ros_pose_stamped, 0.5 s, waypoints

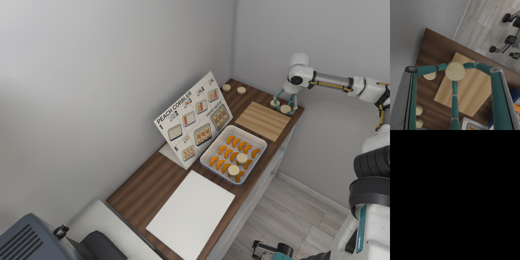R 353 -647 84, -1 -9 -100, 25 96 -9, 48, tips 0 -30 198, 27 15 199, -26 15 199. Base. Camera 301 315 989, 36 -53 -77, -87 -48 -7
pose: {position: {x: 0.3535, y: -0.6469, z: 0.0836}, orientation: {x: -0.126, y: -0.991, z: 0.046, w: 0.000}}
gripper: {position: 0.0477}
thumb: {thumb_x: 0.0000, thumb_y: -0.0298, thumb_z: 0.1983}
index: {index_x: 0.0270, index_y: 0.0155, index_z: 0.1990}
middle: {middle_x: -0.0258, middle_y: 0.0147, middle_z: 0.1993}
base: {forward: 0.0000, left: 0.0000, turn_left: 0.000}

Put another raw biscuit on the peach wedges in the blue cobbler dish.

pose: {position: {x: 0.4205, y: -0.4275, z: 0.0901}, orientation: {x: -0.125, y: -0.991, z: 0.044, w: 0.003}}
gripper: {position: 0.0330}
thumb: {thumb_x: 0.0000, thumb_y: -0.0213, thumb_z: 0.1966}
index: {index_x: 0.0133, index_y: 0.0076, index_z: 0.1954}
middle: {middle_x: -0.0122, middle_y: 0.0072, middle_z: 0.1955}
base: {forward: 0.0000, left: 0.0001, turn_left: 0.000}
